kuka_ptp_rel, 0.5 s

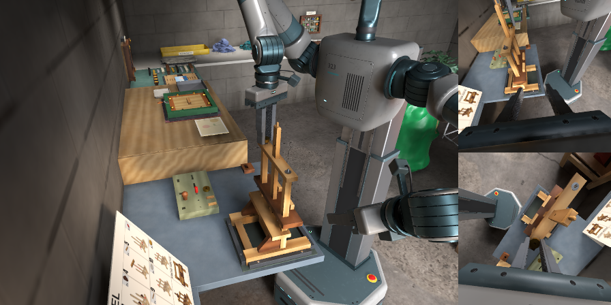R joints 139 5 -131 110 -43 52 153, 493 5 325, 0 0 -100, 99 10 0, 26. L joints 72 65 -68 89 -49 92 -84, 532 335 268, -27 -70 -66, -94 35 0, 60. Torso joints 790. Base. Camera 1054 623 759, -49 -71 -50, -81 58 -3

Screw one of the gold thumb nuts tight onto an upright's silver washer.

R: PTP_REL {A1 -4.44, A2 3.26, A3 5.90, A4 -0.09, A5 -6.79, A6 5.12, A7 -22.83}
R: GRIP(41.5)
L: PTP_REL {A1 0.01, A2 -0.08, A3 -0.01, A4 -0.07, A5 -0.03, A6 0.01, A7 0.03}
